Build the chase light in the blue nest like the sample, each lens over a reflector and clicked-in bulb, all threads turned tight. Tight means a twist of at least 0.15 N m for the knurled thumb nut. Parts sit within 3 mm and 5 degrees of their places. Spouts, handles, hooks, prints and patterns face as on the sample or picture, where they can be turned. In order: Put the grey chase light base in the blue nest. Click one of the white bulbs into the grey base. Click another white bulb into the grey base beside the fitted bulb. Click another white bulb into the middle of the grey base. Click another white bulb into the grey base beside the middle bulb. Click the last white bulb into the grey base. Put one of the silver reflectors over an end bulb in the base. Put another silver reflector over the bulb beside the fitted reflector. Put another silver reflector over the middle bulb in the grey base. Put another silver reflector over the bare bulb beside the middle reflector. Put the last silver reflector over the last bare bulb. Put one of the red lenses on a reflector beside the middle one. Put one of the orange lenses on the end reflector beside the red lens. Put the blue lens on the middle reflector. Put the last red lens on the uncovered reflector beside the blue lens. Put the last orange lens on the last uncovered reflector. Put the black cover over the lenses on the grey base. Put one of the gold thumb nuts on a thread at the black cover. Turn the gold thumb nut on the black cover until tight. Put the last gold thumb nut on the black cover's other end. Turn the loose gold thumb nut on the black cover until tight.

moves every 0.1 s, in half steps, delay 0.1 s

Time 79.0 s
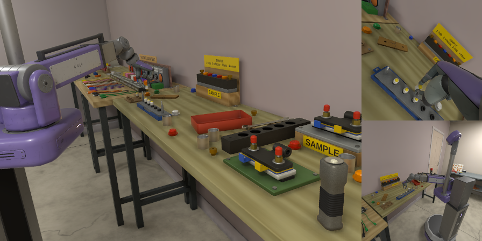C517 R456568615499600501588500548000t516536622i516563622m507532571r492529565l483531557e424520575

R544534414498518499500
R531564439
R519570467
R509558484
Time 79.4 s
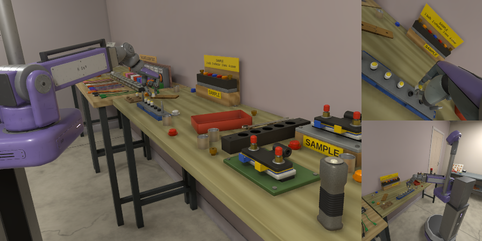C517 R463580601500600500591500541000t516536622i516563622m507532571r492529565l483531557e428529564

R502534495
hold
hold
hold
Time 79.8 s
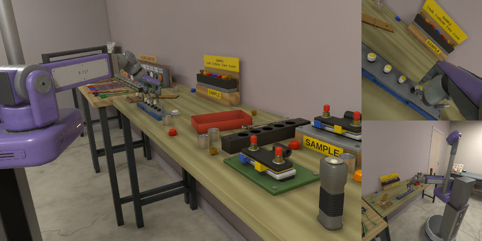C517 R463583601500600500591500541000t516536622i516563622m507532571r492529565l483531557e428533564

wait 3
R501504498
R503508499
R503510499
R500508500
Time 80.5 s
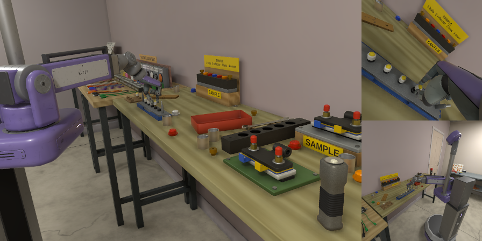C517 R463584601500600500591500541000t516536622i516563622m507532571r492529565l483531557e428534564

R498508499
R499508497
R501506498
hold
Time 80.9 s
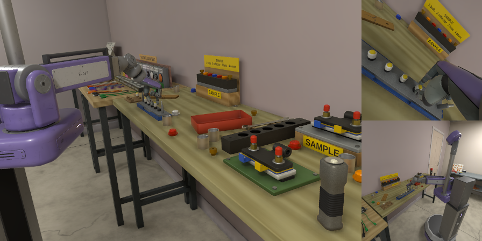C517 R463586601500600500591500541000t516536622i516563622m507532571r492529565l483531557e428535564

hold
Rt502514494i501488497m500500499r500500498
Rt503518493i502484496m501500500r500501498
R499504497t505529485i505472490m500500501r500501499l500500502
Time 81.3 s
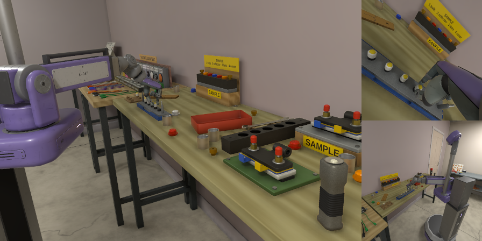C517 R463586601500600500591500541000t516536622i516562622m507533571r492529565l483531557e428535564

R499508497t506537477i508462482
R501512498t506537476m499500500r500500498l501500501
R501518498t506538476i508461480m500500499l501500500
R501522498
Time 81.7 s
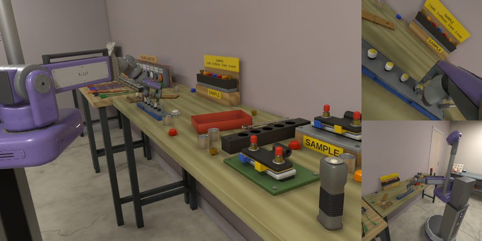C517 R463587601500600500591500541000t517538621i516562622m507533571r492529565l483531557e428536564

R501526498t504537478i508460480
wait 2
R503524499499500502500
hold
R503522499
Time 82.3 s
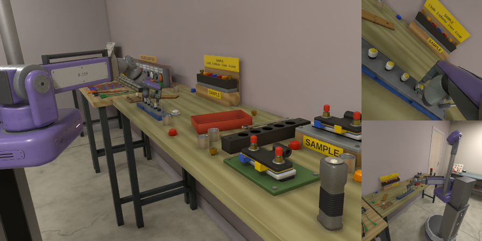C517 R463588601501600501591499541000t516538621i516562622m507533571r492529564l483531557e428537564

R503512499
R503504499t504529485i506468487
R503502499t501511496i502489497r500500499
Rt500500499i500501500r500500501
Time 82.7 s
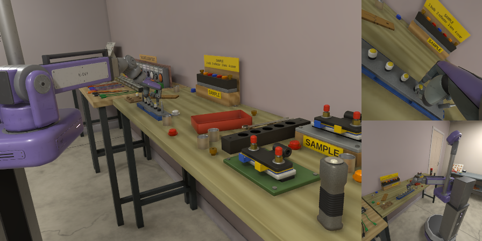C517 R463587601500600500591500541000t516537621i516562622m507533571r492529564l483531557e428536564

Rt500500499r499500500
Rt500500499i500501500r500500499
Ri500501500r500500499
Rt500499500i499503501
Rt500498500i499504501
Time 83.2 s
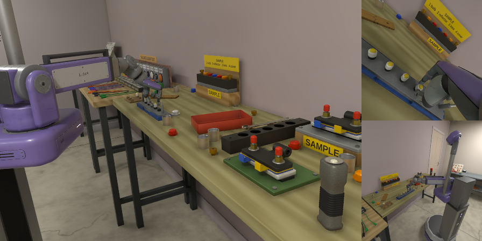C517 R463588601500600500591500541000t516535621i516565622m507533571r493529565l483531557e428536564

hold
Rt500498500i500501500
Rt500499500i500498500
Rt500497501m500500503r499500503l500499504
Rt499497501m499502511l499500508
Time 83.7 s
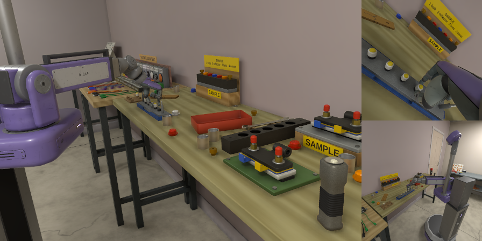C517 R463588601500600500591500541002t516532621i515567623m507532571r493529565l483531557e428537564

Rt499497501m499502508r499501509l499500506
Rl500502509
Rm500501506
R499494497t500498500i500501500m500501506r500501503l500501505
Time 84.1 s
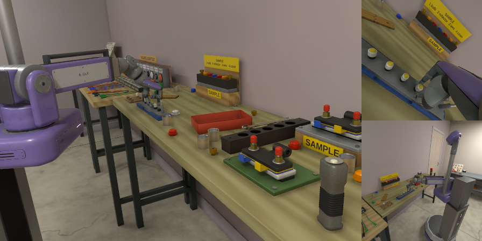C517 R463588601500600500591500541006t515530622i515566623m506534580r492530574l482531567e428537564

R500476500t500498500i500502500r500501503
R499458506m500502504l500501502
R494452539500494500500l500501502
R488458573500486500500l500501502
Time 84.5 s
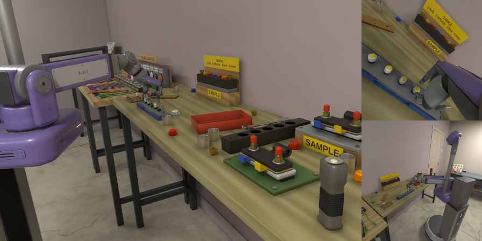C517 R463581604500600500591500542009t515528622i515568623m506536586r492531577l482532569e428531567

R483476599500478500500
R481490608502472501500
R479498609502470501500
R478500610503468499500
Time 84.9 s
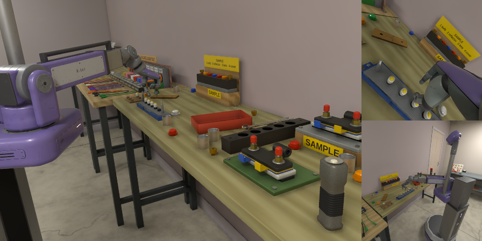C517 R459578626500600499582501558009t515528622i515568623m506536587r492531578l482532570e429528584

R474502609503468499500
R472502608502468501500
R469500606502468501500
R466500607502468501500
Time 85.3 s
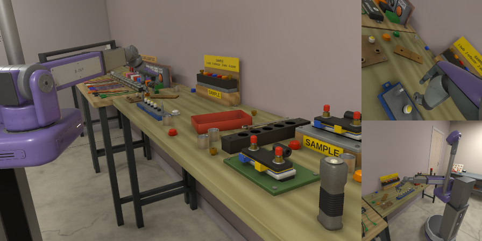C517 R453578649500600499566500575009t515528622i515568623m506536587r492531578l482532570e429529602

R462502606502466501500
R459502604502464501500
R453502602502462501500
R448502599503462499500
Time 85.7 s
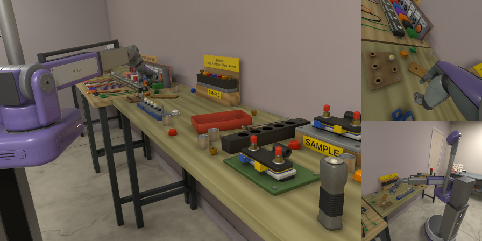C517 R443579674500600499543501591009t515528622i515568623m506536587r492531578l482532570e428529621

R449502587502462501500
R450502574502462501500
R455504563502462501500
R456506555502466501500
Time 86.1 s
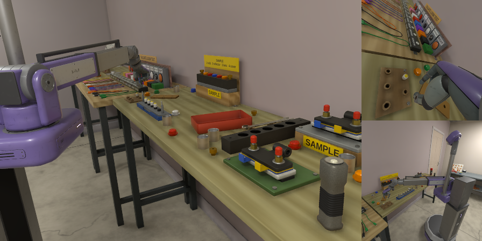C517 R434580688500600499520500598009t515528622i515568623m506536587r492531578l482532570e425529636

R464510541502478501500
R475512528
R488508512
hold
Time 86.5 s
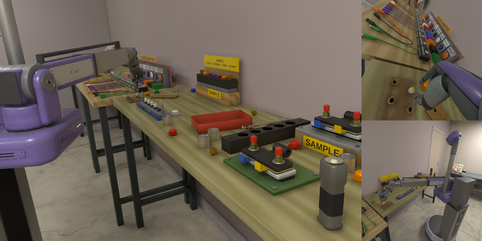C517 R428582695500600500510500599009t515528622i515568623m506536587r492531578l482532570e423532642

hold
hold
R501498498
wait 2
R501506498
R500516500
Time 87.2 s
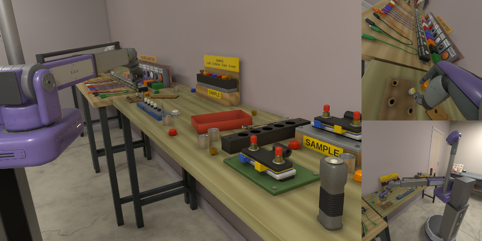C517 R428582695500600500510500599009t515528622i515568623m506536587r492531578l482532570e423532642

R500526500
R499528497
R499526497
R501520498t500501500i500501500
